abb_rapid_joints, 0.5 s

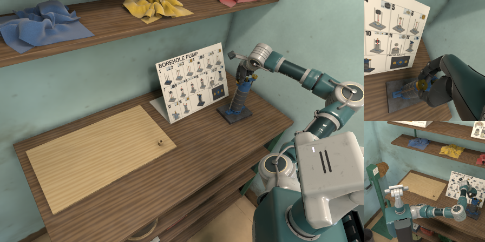R joints 59 135 -63 102 -101 71 -117, 163 -694 236, 0 0 -100, 7 -100 0, 18, tips 10 31 123, 25 62 125, 6 64 125, -9 40 61, -21 40 55. Torso joints 702. Base. Camera 340 259 886, 4 -69 -72, -98 -18 12
MoveAbsJ [58.9,135.4,-62.8,101.8,-100.8,70.8,-116.5], vmax, fine, tool0;
g_MoveTo 17.8;
Set_thumb [9.9,30.5,123.4];
Set_index [24.6,62.3,124.7];
Set_middle [6.4,64.4,124.9];
Set_ring [-9.3,39.8,60.5];
Set_little [-20.8,39.6,54.7];
Set_torso [701.9];
Set_base [0.0,0.0,0.0];

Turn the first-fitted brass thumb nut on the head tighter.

MoveAbsJ [53.5,133.4,-60.1,100.8,-102.2,77.6,-102.0], vmax, fine, tool0;
g_MoveTo 2.7;
Set_thumb [15.3,46.0,118.3];
Set_index [22.9,55.6,122.5];
Set_middle [6.0,56.0,122.0];
Set_ring [-9.9,39.9,57.9];
Set_little [-20.8,40.1,52.7];
Set_base [-0.1,0.0,0.0];
